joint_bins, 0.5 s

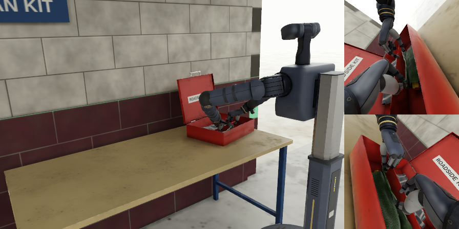R joints 81 33 -117 84 26 -6 52, 615 -60 85, 28 17 -94, 51 80 30, 13, tips 15 27 124, 15 66 125, 6 43 75, -10 41 66, -21 39 60. L joints 76 34 -115 85 5 -3 56, 599 61 62, 38 -15 -91, -33 90 -29, 0, tips 15 -37 125, 17 -52 126, 7 -45 63, -10 -43 56, -22 -42 51. Torso joints 782. Base. Camera -775 1375 697, 80 -54 -25, -56 -82 -4

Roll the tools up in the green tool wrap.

125 141 129 120 124 145 122 35 128 128 128 128 128 128 128 128 128 128 128 128 128 128 128 142 127 111 131 141 142 138 0 128 128 128 128 128 128 128 128 128 128 128 128 128 128 128 128 128 128 128
